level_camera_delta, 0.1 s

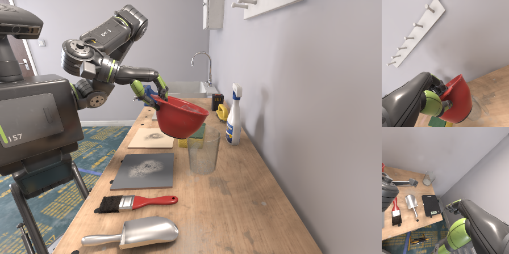R -369 15 330, 0 100 0, 72 0 -69, 96, tips 15 -12 123, 21 106 124, 4 106 125, -13 107 122, -28 104 102. L -88 165 513, 42 89 16, -84 45 -29, 4, tips 16 -35 125, 22 -57 126, 5 -52 124, -12 -53 121, -27 -62 109. Camera 441, 0 42 91, 100 0 0

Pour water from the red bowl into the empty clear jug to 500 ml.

R500500500500500500500 L501495501499500502496t503468485i498517493m499502499r501505498l500501500
